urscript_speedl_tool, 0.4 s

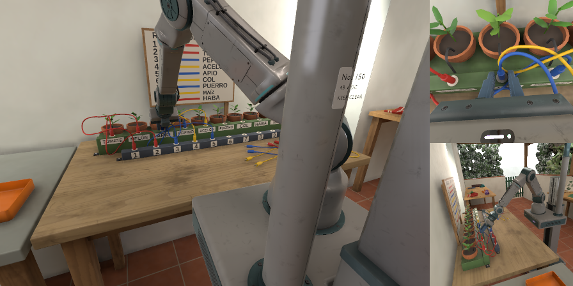R -235 273 896, -27 71 65, 92 0 39, 25. Base. Camera 367, 0 36 93, 100 -1 0

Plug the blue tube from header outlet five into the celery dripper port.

speedl(in_tool([0.017, 0.023, -0.103, 0.00, -0.22, 0.00]), a=5)
rq_move(198)
set_base([0.000, 0.000, 0.000])
